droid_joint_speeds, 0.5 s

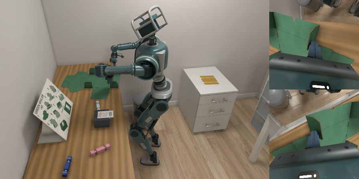R joints 37 62 -44 101 88 -82 20, 417 -288 64, -5 37 -93, -13 92 38, 0. L joints 94 19 -118 108 81 -41 100, 381 -31 62, 5 -38 -93, -13 92 -38, 0. Torso joints 385. Base. Camera -89 1559 1119, 13 -81 -56, -99 -16 -1

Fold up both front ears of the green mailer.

[-0.09, -0.20, -0.12, 0.03, -0.24, 0.14, 0.16, 1.00, -0.23, -0.31, 0.01, -0.36, -0.09, 0.03, 0.03, 0.95, 0.000, 0.000, 0.000, 0.000]
